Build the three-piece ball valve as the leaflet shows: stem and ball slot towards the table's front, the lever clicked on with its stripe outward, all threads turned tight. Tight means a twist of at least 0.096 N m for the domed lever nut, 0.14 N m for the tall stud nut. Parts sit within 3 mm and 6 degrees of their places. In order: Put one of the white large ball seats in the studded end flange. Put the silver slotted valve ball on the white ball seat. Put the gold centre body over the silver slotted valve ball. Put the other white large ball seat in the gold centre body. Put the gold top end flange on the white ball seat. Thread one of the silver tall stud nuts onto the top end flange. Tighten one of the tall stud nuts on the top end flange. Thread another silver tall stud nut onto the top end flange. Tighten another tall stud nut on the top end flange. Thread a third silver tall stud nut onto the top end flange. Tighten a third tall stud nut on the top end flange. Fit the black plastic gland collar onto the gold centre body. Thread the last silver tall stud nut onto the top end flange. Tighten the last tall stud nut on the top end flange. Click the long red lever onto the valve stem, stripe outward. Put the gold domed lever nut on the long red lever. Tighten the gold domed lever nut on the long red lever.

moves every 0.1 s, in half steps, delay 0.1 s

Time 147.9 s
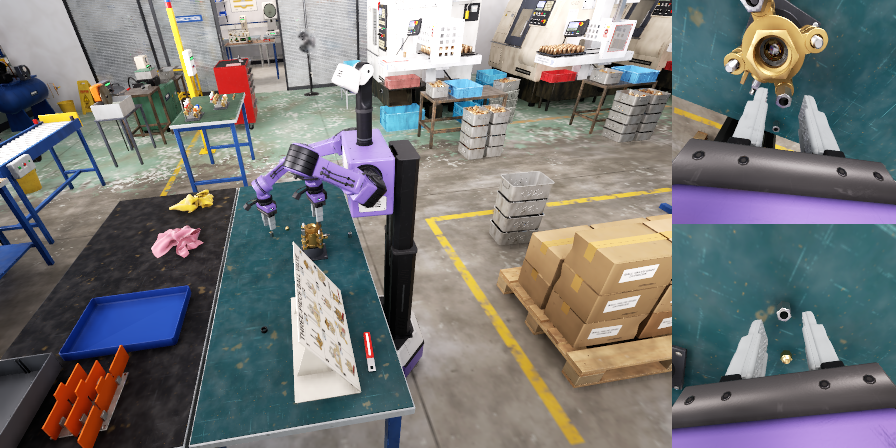C534 R410730597500600500432500573040e449671671 L470705570500600499459500591036e468606499

L500510500500500500464
hold
hold
L500500500
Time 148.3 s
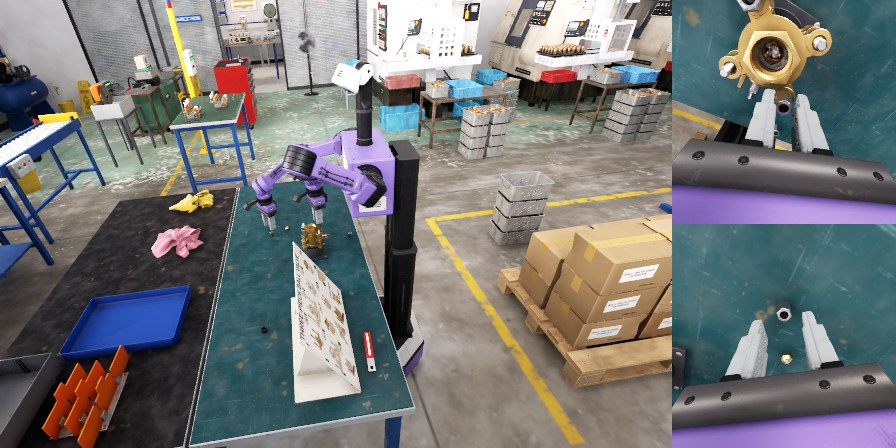C534 R410730597500600500432500573040e449671671 L470707570500600500459500591016e467606500

hold
hold
L500500500500546500500e490524484
L500500500500592500500
L500500500501626498500
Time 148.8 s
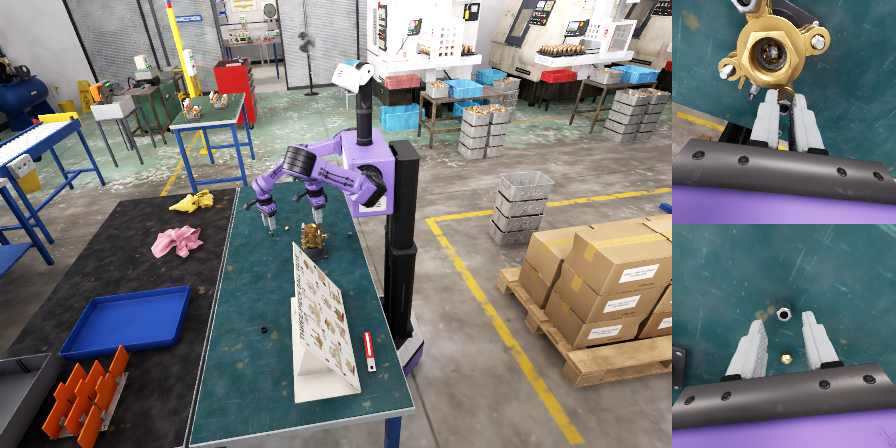C534 R410730597500600500432500573040e449671671 L470707570500600499476501597016e466609498

L500500500501628498500
L500500500503594499500e487542477
L500500500502554501500
hold
